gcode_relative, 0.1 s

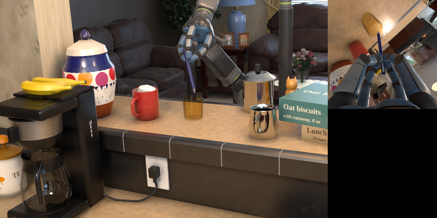R 424 445 180, 49 58 -65, 44 48 76, 5, tips 0 -8 146, 9 1 146, 2 13 146, -13 -2 147. Camera 901 1871 456, -25 -93 -28, -96 28 -6

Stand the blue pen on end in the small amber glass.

G91 G1 X2.1 Y1.0 Z-3.0 A0.0 B0.0 C0.0 S0.0
